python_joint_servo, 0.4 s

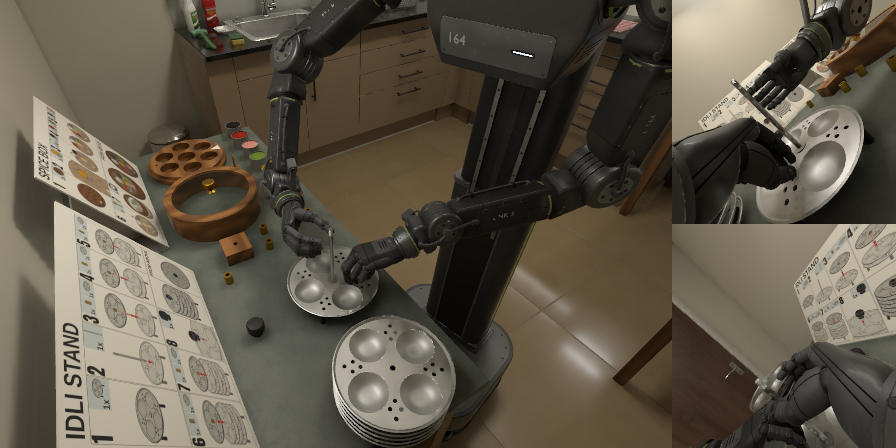R joints 35 45 -86 74 19 49 115, 420 -100 143, -26 96 -3, 96 26 0, 27, tips 13 19 104, 18 59 105, 3 59 105, -11 60 102, -23 62 92. L joints -13 3 -34 94 -21 -19 18, 390 -46 45, 38 -21 -90, -79 44 -43, 1, tips 12 -33 104, 20 -46 105, 5 -47 106, -8 -34 56, -18 -33 50. Torso joints 921. Base. Camera 746 297 632, -50 -55 -67, -72 69 -2
right.servo_j([0.605, 0.792, -1.509, 1.292, 0.326, 0.847, 2.011])
right.gripper.move(0.027)
right.move_thumb(0.013, 0.019, 0.104)
right.move_index(0.018, 0.059, 0.105)
right.move_middle(0.003, 0.059, 0.105)
right.move_ring(-0.011, 0.060, 0.102)
right.move_little(-0.023, 0.062, 0.092)
left.servo_j([-0.232, 0.049, -0.600, 1.633, -0.370, -0.338, 0.310])
left.gripper.move(0.001)
left.move_thumb(0.012, -0.033, 0.104)
left.move_index(0.020, -0.046, 0.105)
left.move_middle(0.005, -0.047, 0.106)
left.move_ring(-0.008, -0.034, 0.056)
left.move_little(-0.018, -0.033, 0.050)
torso.move(0.921)
base.move(0.000, 0.000, 0.000)

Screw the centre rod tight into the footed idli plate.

right.servo_j([0.593, 0.776, -1.500, 1.322, 0.332, 0.803, 1.988])
right.move_thumb(0.013, 0.020, 0.104)
right.move_index(0.018, 0.060, 0.105)
right.move_middle(0.003, 0.060, 0.105)
right.move_ring(-0.010, 0.060, 0.102)
right.move_little(-0.023, 0.061, 0.092)
left.servo_j([-0.230, 0.046, -0.597, 1.615, -0.373, -0.330, 0.311])
left.gripper.move(0.016)
left.move_thumb(0.012, -0.017, 0.107)
left.move_index(0.020, -0.047, 0.105)
left.move_middle(0.005, -0.046, 0.105)
left.move_ring(-0.009, -0.034, 0.056)
left.move_little(-0.017, -0.032, 0.050)
